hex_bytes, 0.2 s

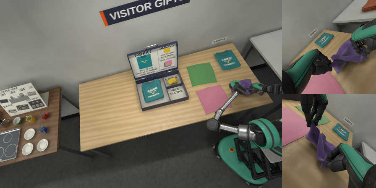R 764 1399 687, -11 99 -2, -36 -2 93, 1, tips 14 37 125, 20 53 126, 4 53 126, -13 48 122, -27 49 109. L 622 1347 700, 12 99 4, -19 6 -98, 0, tips 12 -43 125, 22 -54 127, 5 -54 128, -13 -47 122, -28 -49 109. Base. Camera 2270, -14 87 47, 99 16 0

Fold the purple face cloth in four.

79C80A6C67E48A1802FFF8008008008008008008008008008008008008008008008568067317EA7BD776FFF800800800800800800800800800800800800800800800800800800
